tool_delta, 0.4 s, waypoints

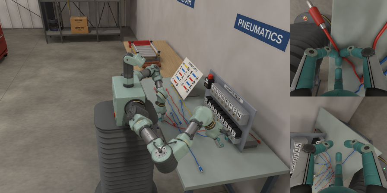R 430 784 860, 60 79 13, -77 62 -16, 32, tips 0 -24 147, 21 12 146, -21 12 147. L 162 1113 1450, 0 100 0, 65 0 76, 4, tips 0 11 132, 7 -5 131, -9 -5 132. Base. Camera 1112, 2 52 85, 100 -4 0

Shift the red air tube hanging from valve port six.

R500500500500500500499t500499500i500500500m500500500 L501501498500500500496t500493496i493505495m510506494
